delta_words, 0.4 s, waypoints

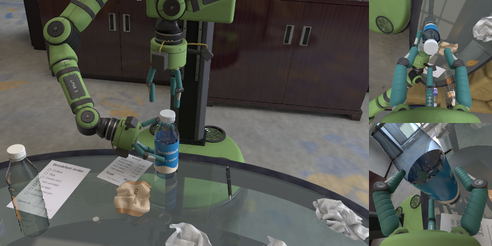R -18 589 798, 96 25 -11, -12 0 -99, 102. L -22 423 785, 0 100 0, 64 0 -77, 62. Camera 666, 3 54 84, 100 -5 0

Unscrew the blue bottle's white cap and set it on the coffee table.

R right 18 down 5 near 2 tipaway 0 L right 0
